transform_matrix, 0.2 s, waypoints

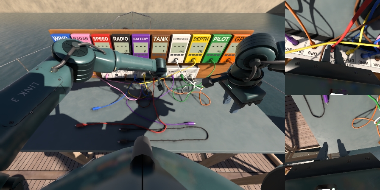R 342 -319 145, 3 -33 -94, 100 5 1, 31. L 645 -72 57, 69 -1 -72, 2 100 0, 13. Base. Head 0 46. Camera 108 0 441, 70 0 -72, 0 -100 0
right matrix: -0.049 0.998 0.025 0.342 0.941 0.055 -0.335 -0.319 -0.336 0.007 -0.942 0.145; gripper: 0.031
left matrix: -0.720 0.015 0.694 0.645 0.013 1.000 -0.009 -0.072 -0.694 0.003 -0.720 0.057; gripper: 0.013
base: 0.000 0.000 0.000
head: 0.000 0.801

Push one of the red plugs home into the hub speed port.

right matrix: -0.050 0.998 0.024 0.344 0.941 0.055 -0.335 -0.319 -0.335 0.005 -0.942 0.144
left matrix: -0.708 0.013 0.706 0.655 0.010 1.000 -0.008 -0.070 -0.706 0.002 -0.708 0.058; gripper: 0.000
